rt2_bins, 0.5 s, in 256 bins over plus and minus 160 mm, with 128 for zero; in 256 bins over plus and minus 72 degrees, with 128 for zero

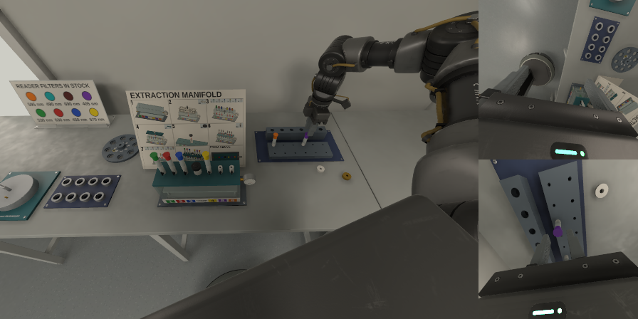R 533 -490 114, 0 0 -100, -94 34 0, 33. L 420 420 380, -1 0 -100, 92 -39 0, 110. Base. Head -21 52. Camera 120 -27 622, 57 -22 -79, -36 -93 0

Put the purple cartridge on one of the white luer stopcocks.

0 128 128 99 128 128 128 179 128 128 128 128 128 128 0 128 128 128 128 128
